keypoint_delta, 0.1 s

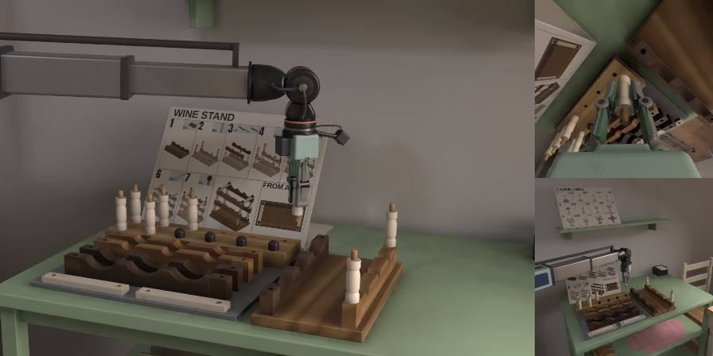R 67 399 1517, -1 100 0, 39 0 -92, 20. Camera 1336, 0 23 97, 100 -1 0

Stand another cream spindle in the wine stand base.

R543506483509500479493500516
